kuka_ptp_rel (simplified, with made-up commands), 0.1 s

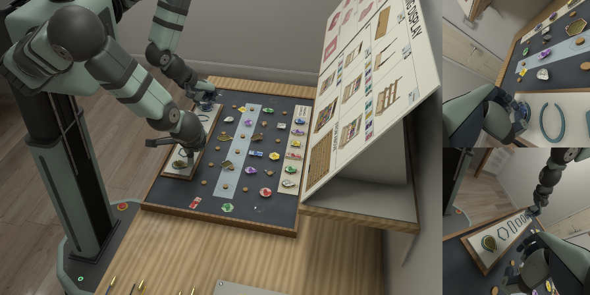R joints 131 24 9 113 -14 -28 -102, 411 -141 82, 1 0 -100, -14 99 0, 21, tips 14 16 91, 14 63 92, 5 36 62, -9 34 55. L joints 119 -13 41 131 67 7 92, 361 141 38, 0 1 -100, -64 -77 0, 0, tips 15 -30 87, 16 -45 89, 5 -37 62, -8 -34 55. Torso joints 764. Base. Camera 705 -895 805, -21 73 -65, 97 26 -3

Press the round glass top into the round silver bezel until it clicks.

R: PTP_REL {A1 -0.12, A2 -0.08, A3 0.11, A4 -0.22, A5 0.01, A6 -0.11, A7 0.13}
R: GRIP(20.0)
L: PTP_REL {A1 -0.31, A2 -0.05, A3 -0.26, A4 -0.36, A5 -0.13, A6 0.17, A7 -0.20}
L: SET_thumb({thumb_x 0.1, thumb_y -1.3, thumb_z -1.0})
L: SET_index({index_x -0.6, index_y 1.1, index_z 0.1})
